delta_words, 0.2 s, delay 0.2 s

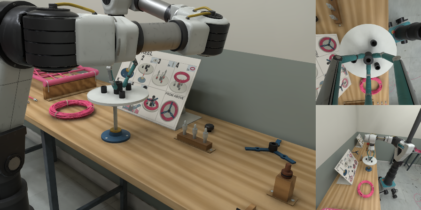R -131 315 1035, 1 100 -1, -98 1 -19, 25, tips 0 -19 199, 16 10 199, -16 10 199. Camera 522, 1 35 94, 100 -2 0

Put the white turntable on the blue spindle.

R left 16 down 12 away 14 cw 1 tipleft 1 close 15t500520493i473485489m525483489
